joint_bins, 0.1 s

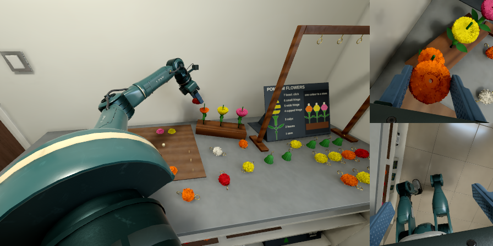R joints 144 35 -112 97 -47 97 -123, 388 -151 374, 0 0 -100, 0 -100 0, 110. L joints 63 76 -41 68 -91 75 -22, 530 589 215, 57 -10 -81, -16 -99 1, 53. Torso joints 348. Base. Head 55 32. Camera 81 73 497, 49 69 -54, 82 -58 0

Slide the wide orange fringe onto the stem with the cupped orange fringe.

128 128 128 128 128 128 128 255 129 127 128 127 127 128 128 117 128 128 128 128 128 128
